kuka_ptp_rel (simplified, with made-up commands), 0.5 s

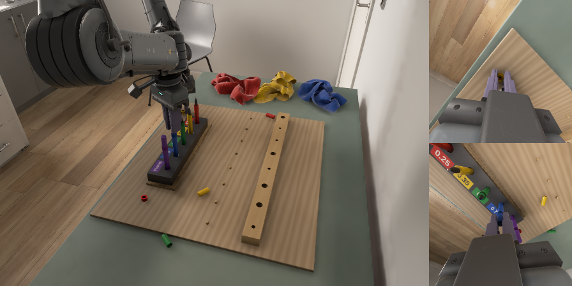R joints 12 34 -94 110 -31 -72 63, 62 -76 942, 1 2 -100, 87 -50 0, 13. L joints -50 13 -22 88 12 -37 136, -31 202 822, 0 0 -100, 87 50 0, 14. Torso joints 726. Base. Camera 397 -755 1426, -25 77 -59, 95 30 -1

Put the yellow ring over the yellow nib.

R: PTP_REL {A1 -4.36, A2 1.54, A3 6.67, A4 4.88, A5 -5.86, A6 -4.03, A7 0.66}
R: GRIP(0.0)
L: PTP_REL {A1 0.16, A2 -0.09, A3 -0.05, A4 -0.17, A5 0.01, A6 0.03, A7 -0.01}
L: GRIP(0.0)
